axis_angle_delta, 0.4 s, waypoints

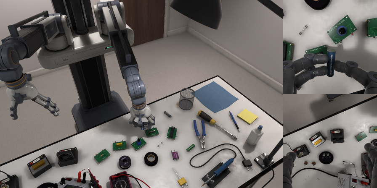R 598 -354 306, 0 0 -100, 33 95 0, 126, tips 0 -75 146, 12 74 147, -12 74 147. L 692 46 73, 7 7 -100, -52 -85 -10, 8, tips 0 14 129, 12 -11 131, -12 -11 131. Camera 1232 -227 877, -64 32 -69, 47 88 -3

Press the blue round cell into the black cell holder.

right position: 0.0 0.0 0.0
left position: 4.1 9.3 -0.5; rotation: 0.24 -0.08 -0.97 9.6; gripper: 0.0; thumb: 0.0 -0.9 -0.5; index: 0.0 0.7 -0.3; middle: 0.0 0.7 -0.3
